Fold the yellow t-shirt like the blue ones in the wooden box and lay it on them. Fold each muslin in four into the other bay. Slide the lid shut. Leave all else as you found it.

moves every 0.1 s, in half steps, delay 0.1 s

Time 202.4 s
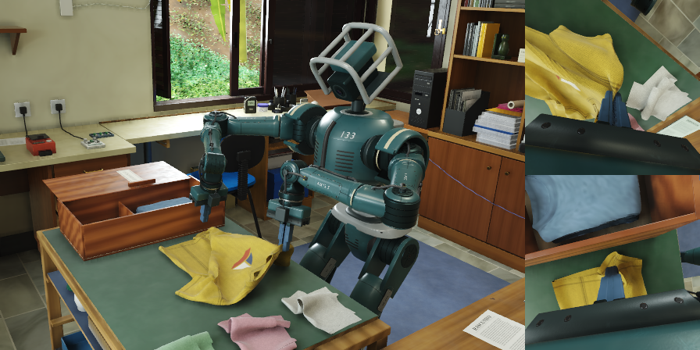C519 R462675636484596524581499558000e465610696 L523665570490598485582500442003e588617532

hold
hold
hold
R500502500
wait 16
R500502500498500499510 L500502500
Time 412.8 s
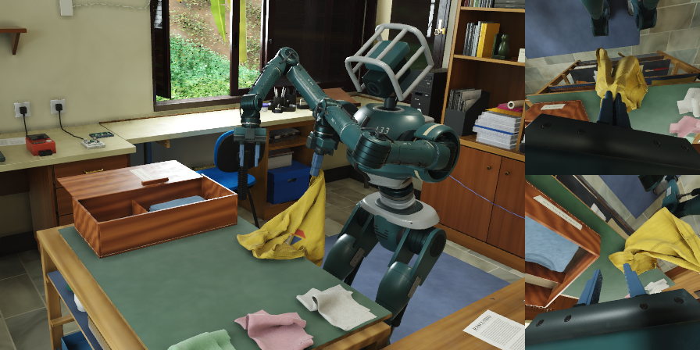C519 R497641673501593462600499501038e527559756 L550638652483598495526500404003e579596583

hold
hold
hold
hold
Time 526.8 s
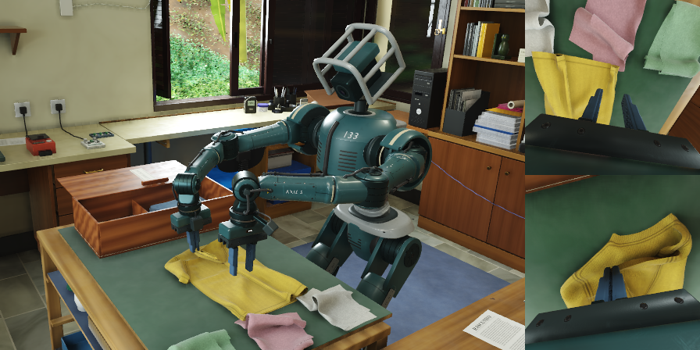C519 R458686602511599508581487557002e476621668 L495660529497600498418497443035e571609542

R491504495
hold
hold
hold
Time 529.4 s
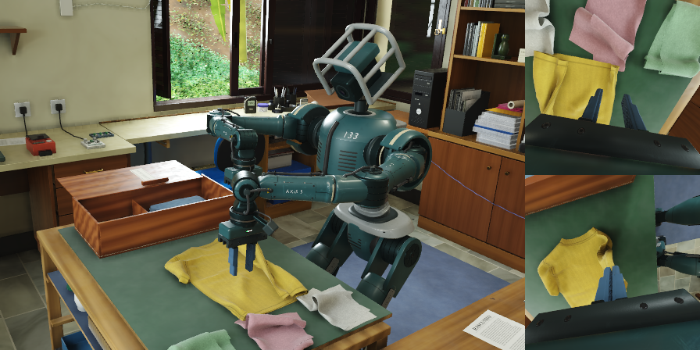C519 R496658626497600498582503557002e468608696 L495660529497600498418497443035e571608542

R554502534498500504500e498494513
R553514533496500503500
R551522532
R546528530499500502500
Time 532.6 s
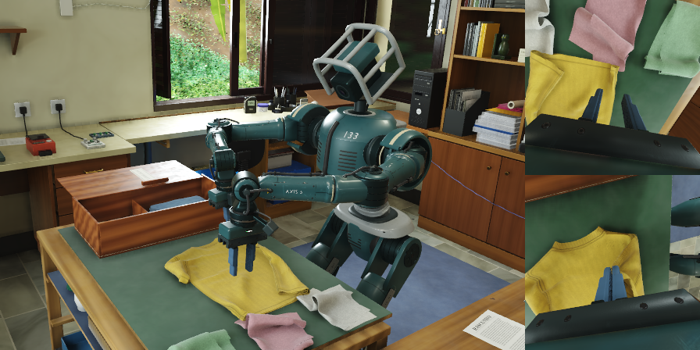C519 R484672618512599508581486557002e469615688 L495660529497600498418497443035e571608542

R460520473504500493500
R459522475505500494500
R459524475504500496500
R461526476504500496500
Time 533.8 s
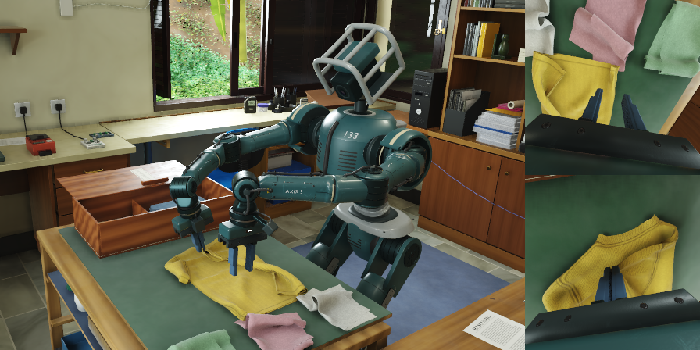C519 R464685605522596515578473556002e477622666 L495660529497600498418497443035e571608542

hold
R500500500501500498500
hold
L502500501
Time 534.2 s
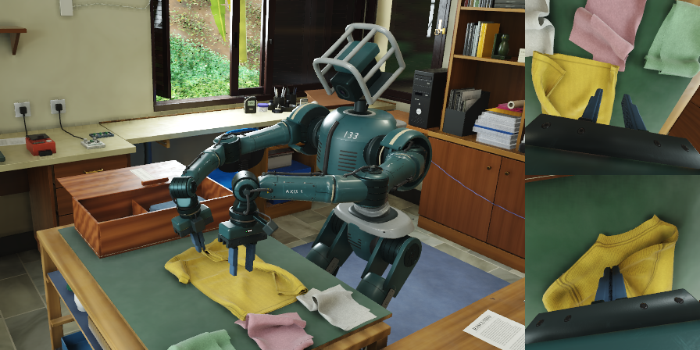C519 R464685605523596515578473556002e478622666 L495660529497600498418497443035e571608542

L510500507500504500500
L521502517501510498500
R500500500 L533506528501516498500
L539508538501520498500
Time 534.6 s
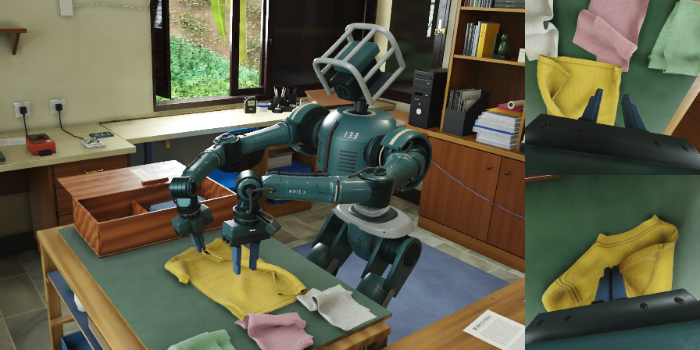C519 R464685605523596515578472556002e478622666 L499661533498600499414497448035e575609540

L545512540501522498500
L545518543502522496500
L545524540502522496500e538508483
L541528539502522496500e533506488
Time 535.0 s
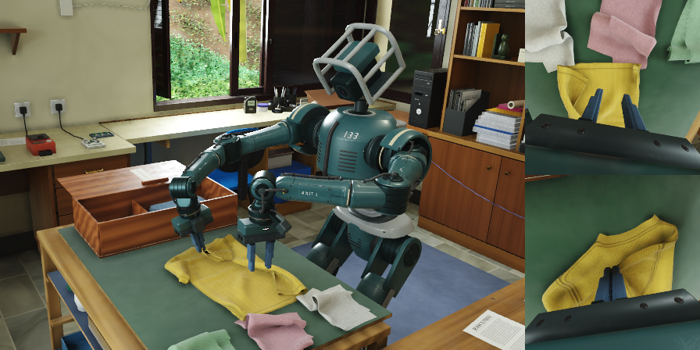C519 R464685605523596515578472556002e478622666 L509665542499600499407499463035e584611536

L536530536501522498500e528506489
Re499494497 L533534532501520498500e524512492
L529534528501518498500
L525536526503518499500
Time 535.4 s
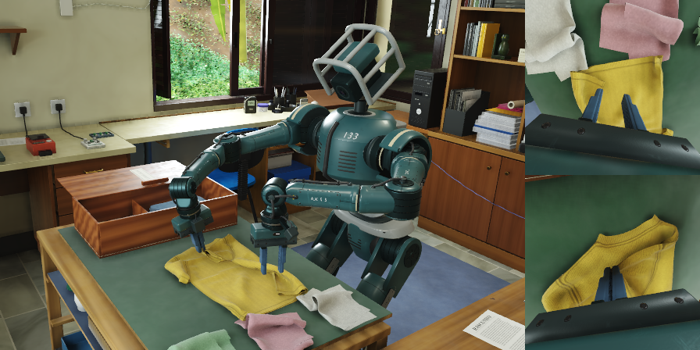C519 R464685605523596516578472556002e477621666 L516671549500600499403500478035e590613534

L523546525501518498500
L518554522500518500500
L512554515500512500500
L507548508500506500500
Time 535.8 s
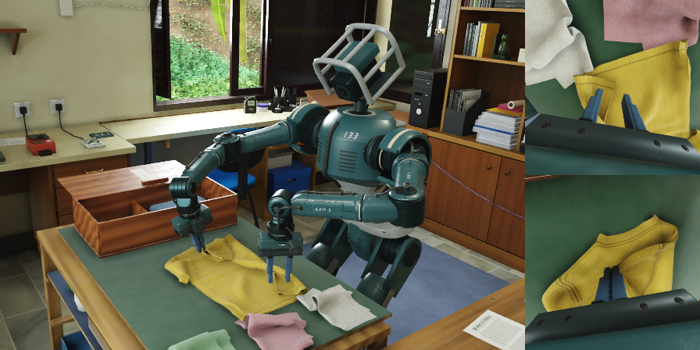C519 R464686605523596515578472556002e477621666 L520682553500600500401500489035e592618533

L503538504
L500528500
L500514500
L500506500
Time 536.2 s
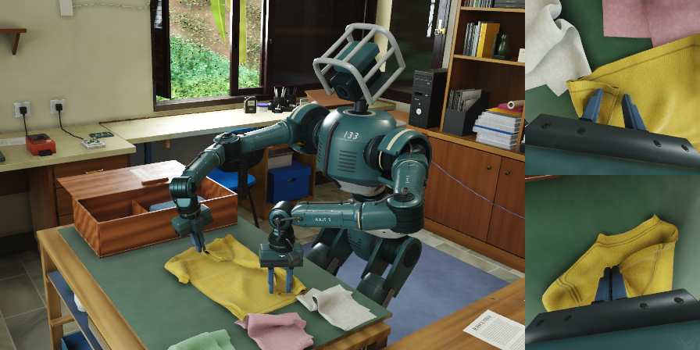C519 R464686605523596515578472556002e477621666 L520688554500600500400500490035e592621534

hold
hold
L500500500500502500490
L500500500500502500490
hold
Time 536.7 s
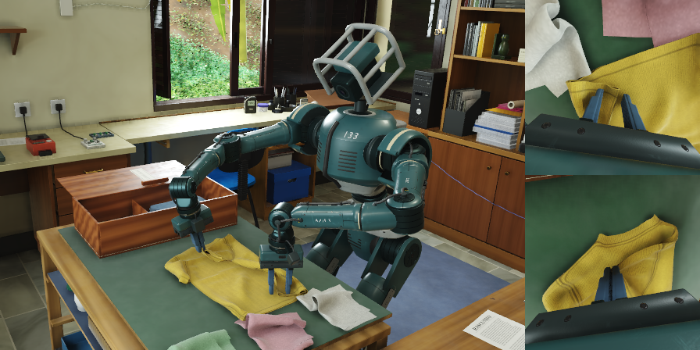C519 R464685605523596515578472556002e477621666 L520689554500600500400500491029e592621534

hold
L500500500500500500492
hold
hold
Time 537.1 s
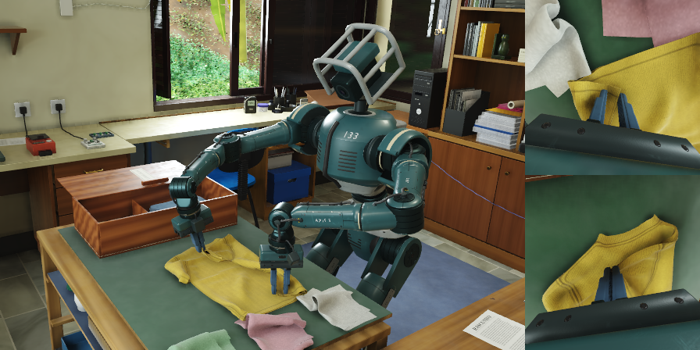C519 R464685605523596515578472556002e477621666 L520688554501600500400500491017e592621534

hold
L500500500500500500492
hold
hold
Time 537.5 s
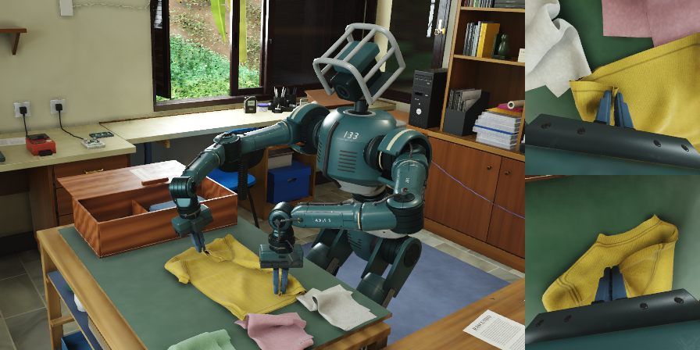C519 R464685605523596515578472556002e477621666 L520688554501600500400501491008e592621534

hold
L500500500500500500495
hold
hold
hold
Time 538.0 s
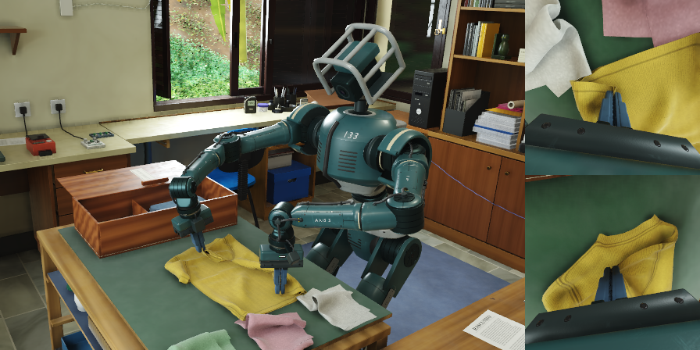C519 R464685605523596515578472556002e477621666 L520688554501600500400501491003e592621534

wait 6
L501496498501494498500
L503490495503490495500
L505486494503484490500
L509484491502480487500
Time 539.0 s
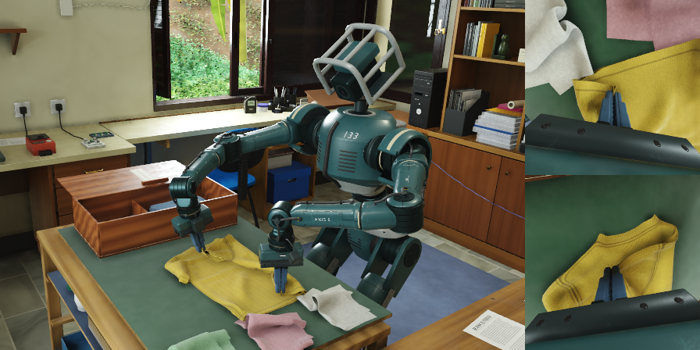C519 R464685605523596515578472556002e477621666 L521686553504600501401505484003e591620534

L512484490503476486500
L514488489504474484500
L517496488506472483500e490490502
L518500487506470483500e497496501
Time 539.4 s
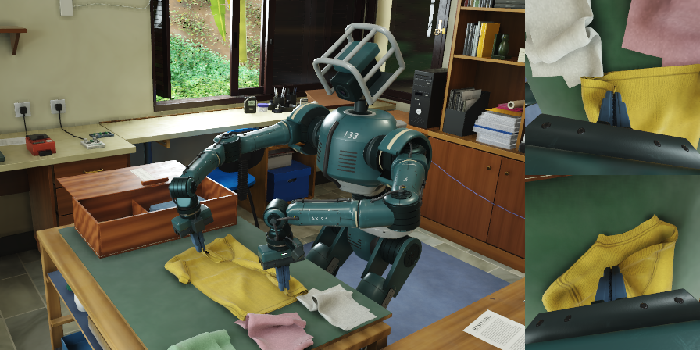C519 R464685605523596515578472556002e477621666 L524684551514599505406515469003e590619534

L521502486506470483500e497502501
L519504489508472484500
L513506493507478486500
L506508496508482488500
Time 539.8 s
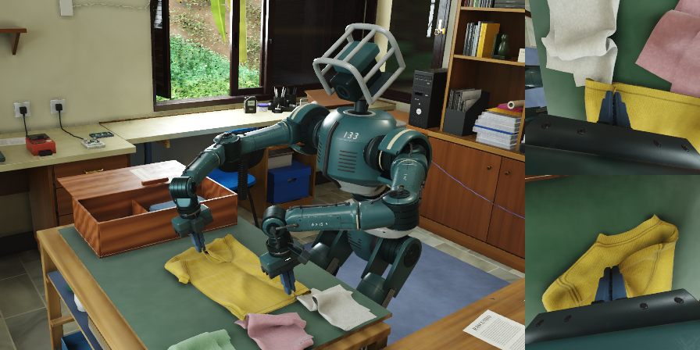C519 R464685605523596515578472556002e477621666 L528685548525596515419529450003e588619535

L503510499506488492500
L501510498503494495500
L500508500
L500504500500498500500
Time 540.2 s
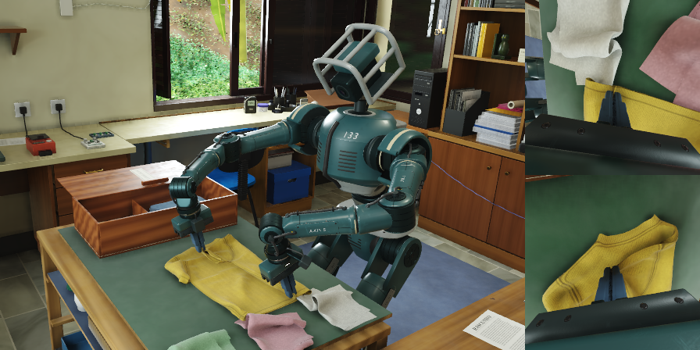C519 R464685605523596515578472556002e477621666 L528687548528594520423534446003e587621535

hold
hold
hold
R500500500502500501514 L500500500500500500513
hold
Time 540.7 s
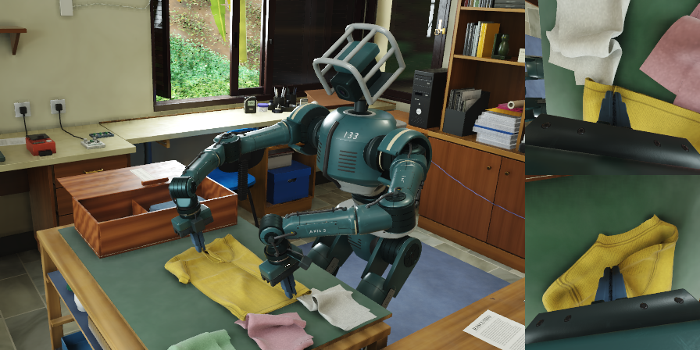C519 R464686605523596516578472556002e478621665 L528687548527594520423534446003e587621535

R500500500500500500500
hold
hold
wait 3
R496488498500500500503 L498490499501502498504
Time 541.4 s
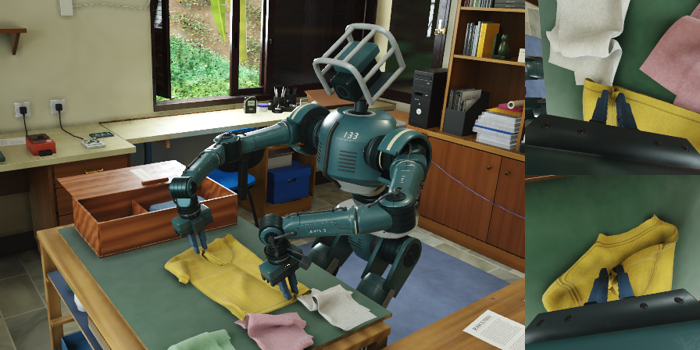C519 R464686605523596516578472556016e478621665 L528687548527594520423534445016e587621535

R494474495500500500509 L493476496498502499510
R493460492498500504500 L487460495
R492452489497500505506 L481450493497500505505
R488448485494500508500 L473446486495500509500
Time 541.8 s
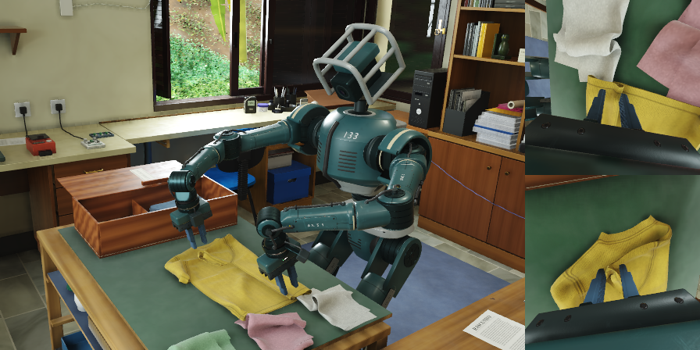C519 R462678603520597515579475556031e477618665 L525679547526595519422532446031e586618535

R486452479492500512505 L466450483493500510504
R482458473490500515500 L456456480490500511500
R480462468487500516504 L449458477489500512503
R480464463486500520500 L440464472489500517500e472474511
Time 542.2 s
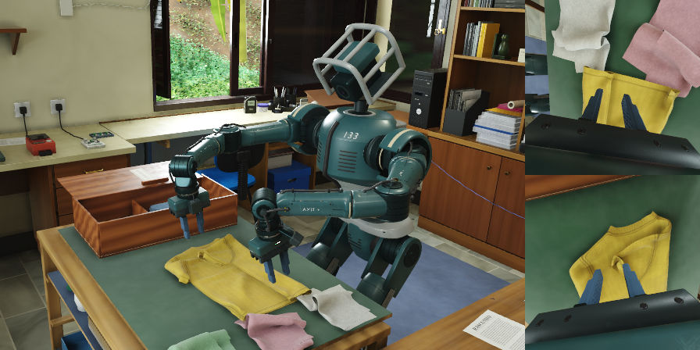C519 R458668597510599507581487557040e477612664 L516669543519597512420522444038e582613537

R480470461484500523503 L435468469488500519500
R478476460483500525500 L433476468487500518500
R479484462483500525500 L435482469487500516500
R483492467486500520500e500490500 L444490474490500515500
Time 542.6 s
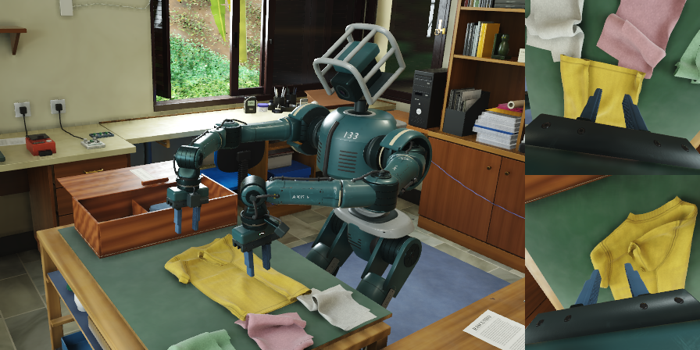C519 R454663589492600495581509558043e477609664 L502664536506600504418507443038e574610540

R488496476488500514500e499492502 L458496481492500512503
R494498486e501496503 L479500489495500506500
hold
hold
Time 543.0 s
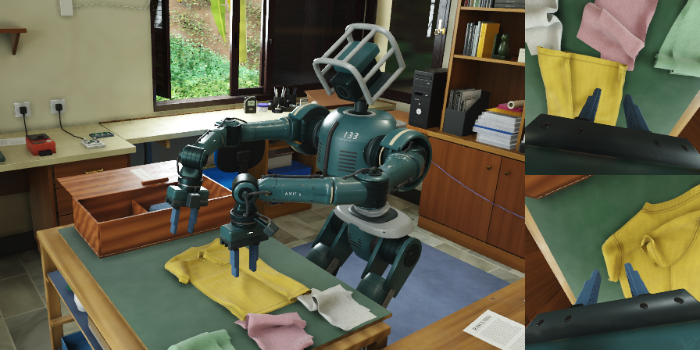C519 R452663586486599490581517557043e477608664 L497663533501600500418501443041e571609542

hold
R502500501500500500500
L500500500
hold
hold
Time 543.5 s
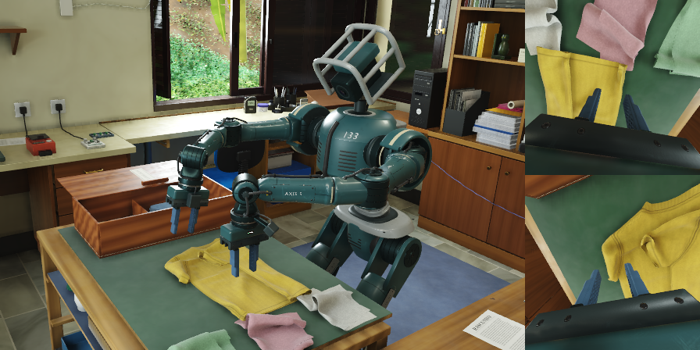C519 R452663586486599490581517557043e477608664 L497663533500600500418500442041e571609542

R493510496 L497508496
R485520495500500500503 L493518492500500500497
R479530489 L488528489
R473538486 L487536487
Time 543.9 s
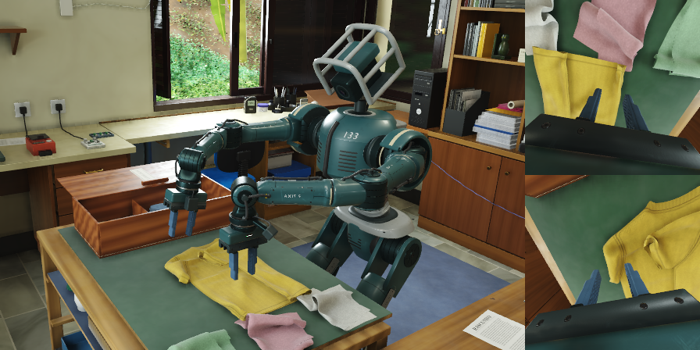C519 R450666585486599490581517557046e478609663 L496665532501600500418500442038e570610543

R473546486499500502500 L487544487
R476550490 L488550487499500502500
R482550491 L492554494
R490550493 L496554496
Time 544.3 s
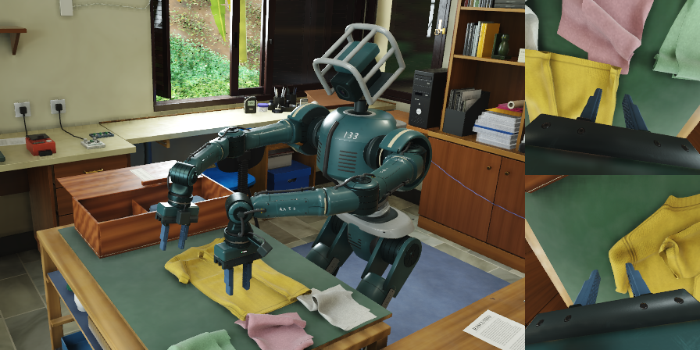C519 R444677582486598490580517557046e483616656 L493677530500600500418500442038e566616546

R493548496 L496552498
R495544497 L498548499e496516507
R498534499 L500538500
R501524498 L500526500
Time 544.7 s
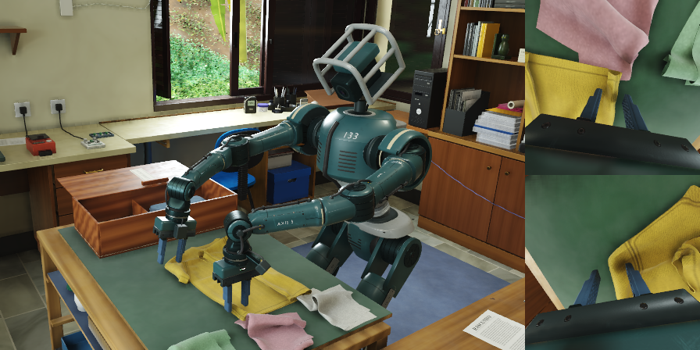C519 R444686581486598490581517557046e485620654 L492686529500600500418500442038e565620547

R498512499 L500514500
R500504500
hold
hold
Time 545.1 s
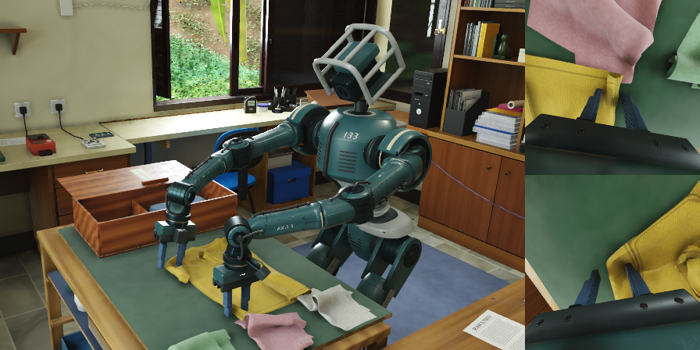C519 R444688581486598490581518557046e486622653 L492689529500600500418500442038e565622548

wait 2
R500500500502500501492 L500500500500500500494
hold
R500500500500500500500
R500500500
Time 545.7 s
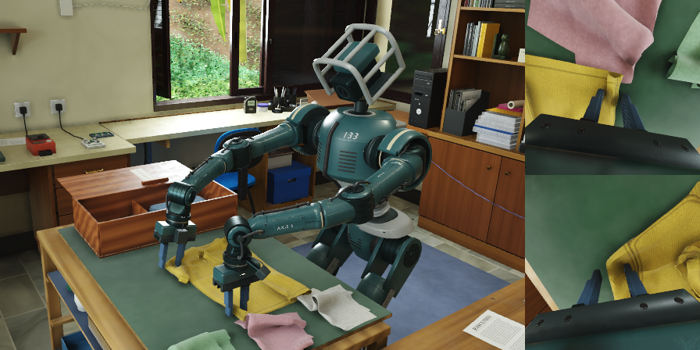C519 R444688581485598490580518557038e486622653 L493689529500600500418500442032e565621548

R500500500500500500492 L500500500500500500494
R501502498
R500502500
hold
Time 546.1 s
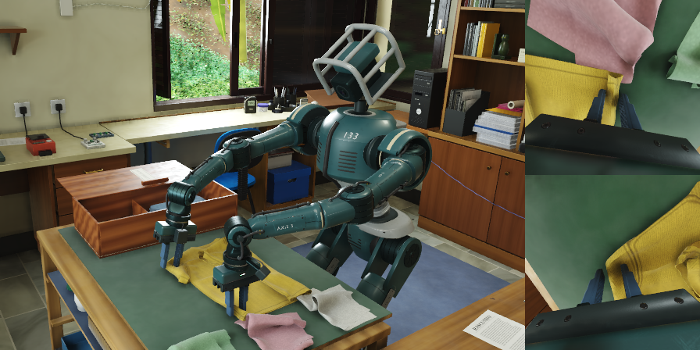C519 R444688581485598490580518557030e486622652 L492689529500600500418500442026e565622548

R500500500500500500493 L500500500500500500493
hold
R502502501
hold
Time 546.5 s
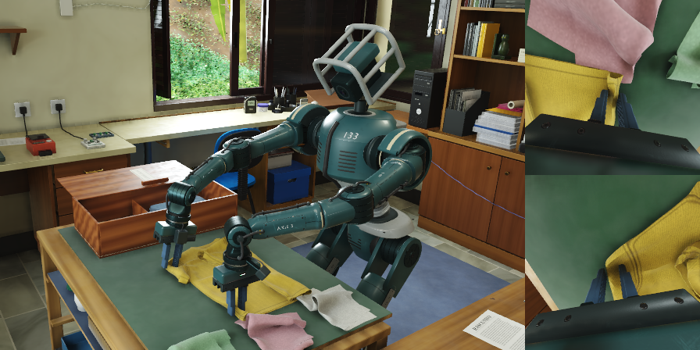C519 R444688581485598490580518557023e486622653 L493689529500600500418500442019e565622548

hold
hold
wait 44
R500500500500500500490 L500500500500500500493
R500500500500500500490
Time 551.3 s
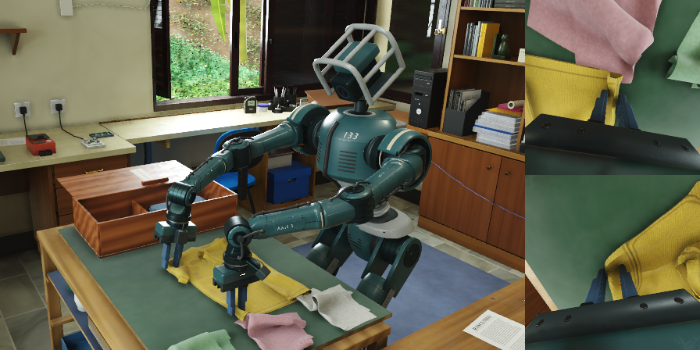C519 R444688582485598490580518557023e486622653 L493689529500600500418500442019e565622548

hold
hold
R500502500500500500495 L500500500500500500496
hold
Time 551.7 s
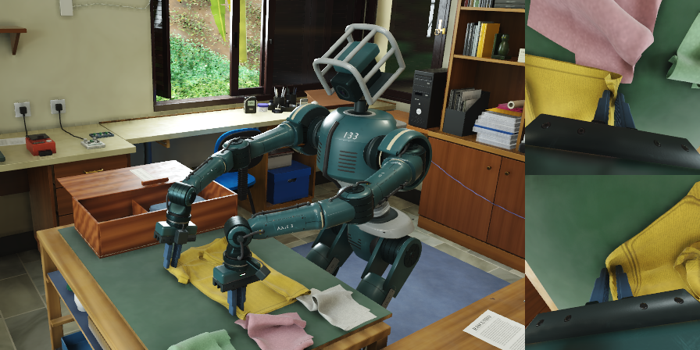C519 R444689582485598490580518557007e486622653 L493689529500600500418500442006e565622548

hold
hold
R500500500500500500495 L500502500500500500495
R500502500
R500502500
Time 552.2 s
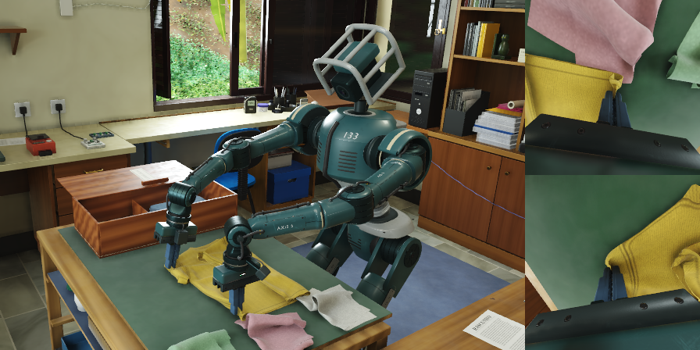C519 R444689582485598490580518557002e486623653 L493689529500600500418500442003e565621548

hold
hold
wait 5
R502498501 L498500499
R502494501 L500496500
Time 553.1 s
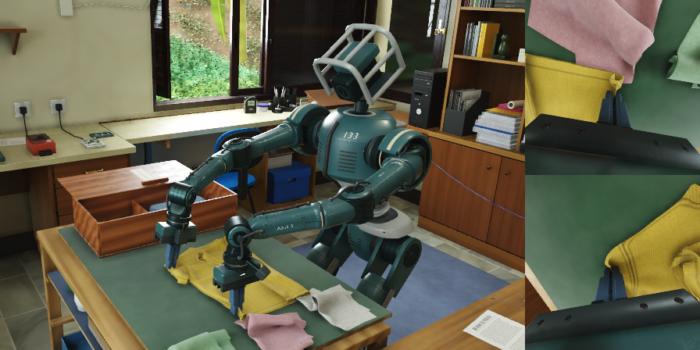C519 R444689582485598490580518557002e486623653 L493689529500600500418500442003e565622548

R501490503 L502494501
R501490503 L502494501
R504490502 L502494501
R504488502 L502492501
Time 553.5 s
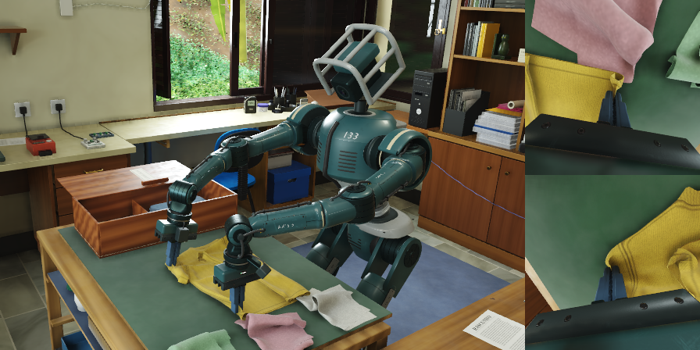C519 R445687582485598490580518557002e484622655 L493688530500600500418500442003e565621547

R504488502 L502492501
R502488501 L502492501
R502490501e496486507 L502494501
R502490501 L502494501
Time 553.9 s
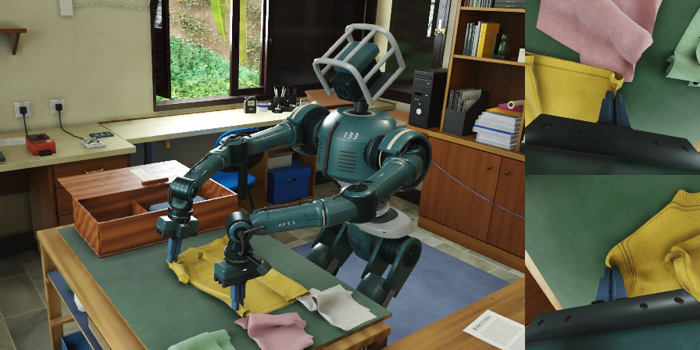C519 R445684582485598490580518557002e483621656 L493686530500600500418500442003e566620546

R504490502 L502492501
R504488502 L502492501
L502496501
hold
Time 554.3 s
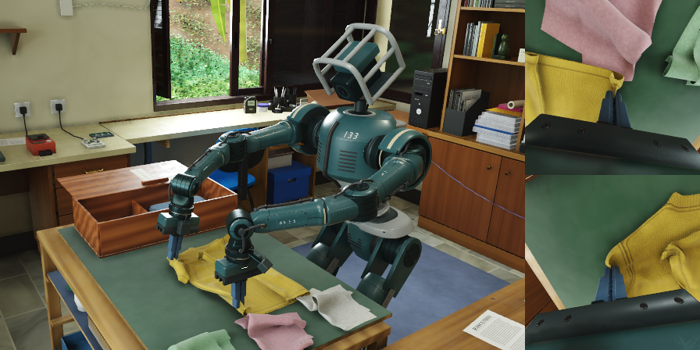C519 R446682583485598490580518557002e482618657 L494684530500600500418500443003e567619546

hold
R502500501
hold
R504494502 L501496503
R506488505498500499500 L503492504499500502500
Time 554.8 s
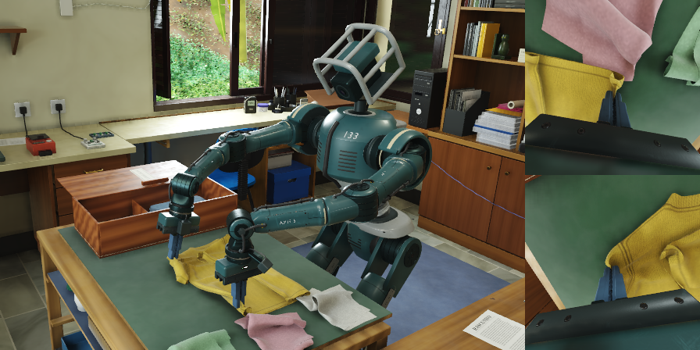C519 R446682583485598490580518557002e482618657 L494684530500600500418500442003e567619546

R512480508 L506488505497500505500
R517476511 L510486507496500507500
R522474513499500502500 L512484508495500506500
R525474517 L513484509495500506500
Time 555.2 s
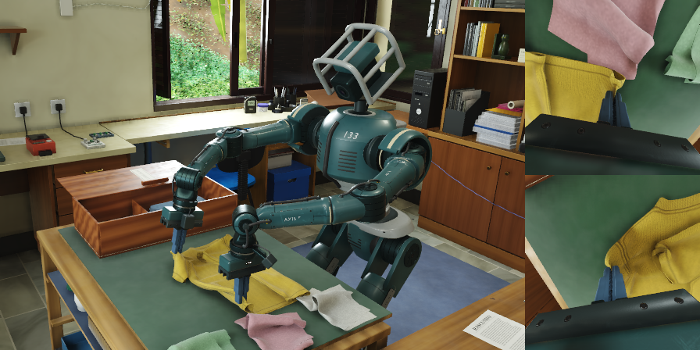C519 R449677585485598489580519557002e478615663 L496681532496600497418495443003e572618542

R528476521497500501500 L518486513496500507500
R531478522496500503500 L520486514495500509500
R533484523496500504500 L520488514494500508500
R535490524496500504500 L520492514494500508500
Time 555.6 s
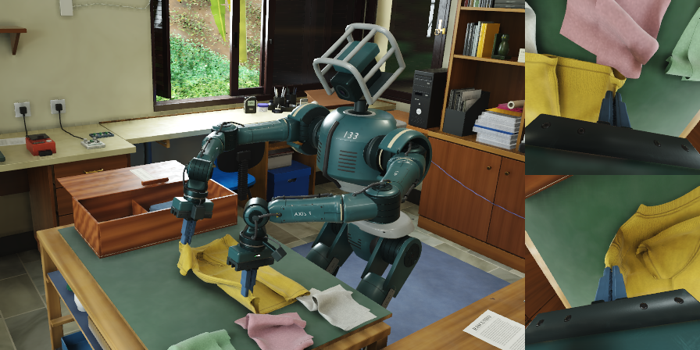C519 R456672590482597487580523556002e474613672 L500678535490599493419487443003e580616537

R536498522496500504500e486486536 L521500515493500510500
R536504522497500505500e488488528 L523504516493500510500
R535508524497500505500e490498529 L523506516495500511500
R533512523496500507500 L523508516495500511500e535498488
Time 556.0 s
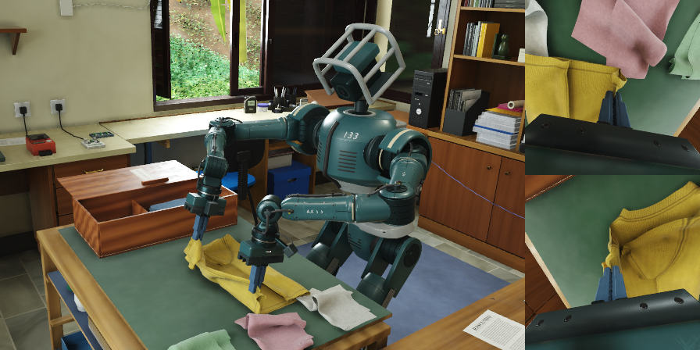C519 R463672595478596484579528555002e471611679 L504679538482598488420478444003e588616534

R532516521495500506500 L521512515493500510500
R530518520495500506500 L520514514493500510500
R524524519495500506500 L517516511494500508500
R520526514496500507500 L513516509495500506500
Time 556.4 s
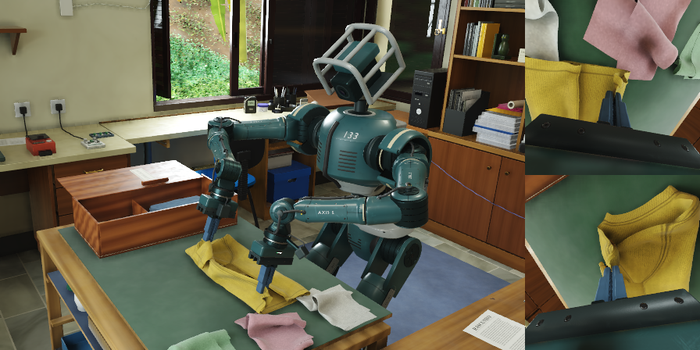C519 R469675599473594480577533554002e470612682 L508681541476596484422471445003e593616533

R515522510497500505500 L510516507495500506500
R512518508 L506512505497500505500
R506510505499500502500 L505506503
R502504501
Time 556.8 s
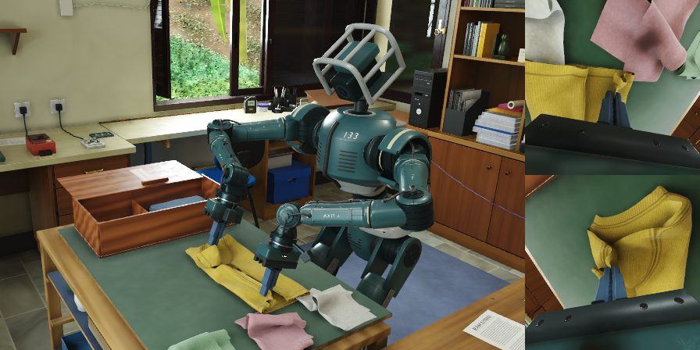C519 R472680602470593479576537553002e470614685 L510684542472594481423466446003e597618532

L500500500
hold
hold
L500500500499500502500
hold
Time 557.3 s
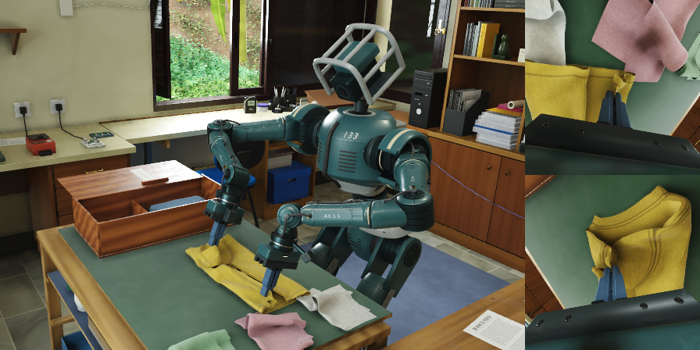C519 R472680601470593479576537553002e470614684 L510684542472594481423466446003e597618532

R502504501 L500504500
R502510501499498502500 L500508500497500501500
R502514501496498503500 L502510501496500503500
R501514503496500503500 L501508503496500503500
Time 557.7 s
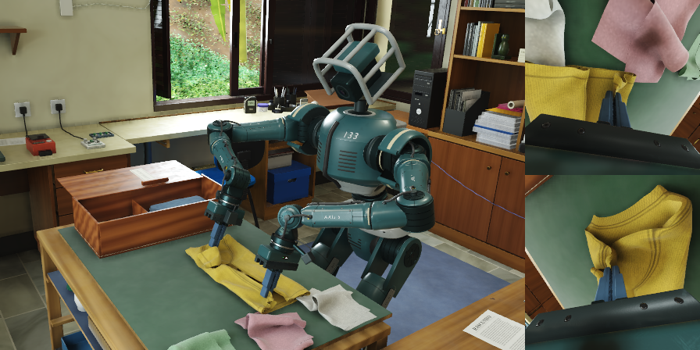C519 R472682602469592477575538553002e470615685 L511685542471593479424465446003e597619532

R501514503498500504500 L502508501498500504500
R502514501 L502510501498500504500
R502510501499500502500
R500504500
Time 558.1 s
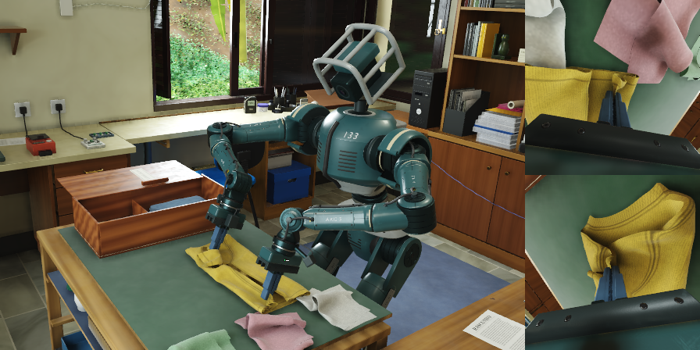C519 R473684602467592477575540553002e470617685 L511687542469593478424462447003e598620532

hold
hold
R500500500500500500514 L500502500500500500514
hold
hold
